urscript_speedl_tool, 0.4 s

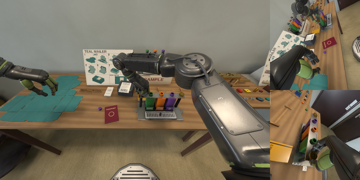R 41 389 390, 1 100 0, 95 -1 -31, 20, tips 14 27 124, 24 63 125, 6 62 125, -10 43 56, -22 41 51. L -396 293 294, 0 100 0, -88 1 -47, 14, tips 15 -32 124, 23 -61 126, 7 -61 125, -10 -40 66, -21 -39 59. Base. Head 0 43. Camera 531, 0 68 73, 100 0 0

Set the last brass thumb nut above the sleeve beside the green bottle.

speedl(in_tool([0.000, 0.000, -0.015, 0.01, -0.01, -0.69]), a=5) # right
rq_move(193) # right
set_thumb([-0.015, -0.076, 0.025]) # right
set_index([0.006, 0.047, 0.016]) # right
set_middle([0.001, 0.037, 0.014]) # right
set_ring([0.000, 0.000, 0.000]) # right
set_little([0.000, 0.000, 0.000]) # right
speedl(in_tool([-0.001, -0.001, 0.000, 0.00, 0.00, 0.00]), a=5) # left
rq_move(218) # left
set_thumb([0.000, 0.000, 0.000]) # left
set_index([0.000, 0.000, 0.000]) # left
set_middle([0.000, 0.000, 0.000]) # left
set_ring([0.000, 0.000, 0.000]) # left
set_little([0.000, 0.000, 0.000]) # left
set_base([0.000, 0.000, 0.000])
set_head([0.00, 0.00])
